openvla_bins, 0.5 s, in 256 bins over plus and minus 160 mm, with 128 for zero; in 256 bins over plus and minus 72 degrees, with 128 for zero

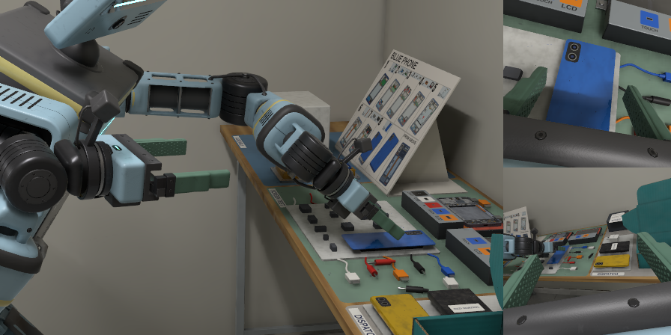R -68 -6 1038, 86 -6 50, 49 33 -81, 110. L 253 103 1562, 74 59 32, 19 28 -94, 89. Base. Camera 585, 1 -96 -28

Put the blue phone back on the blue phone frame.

128 128 128 128 128 128 255 128 136 130 128 128 129 206 128 128 128
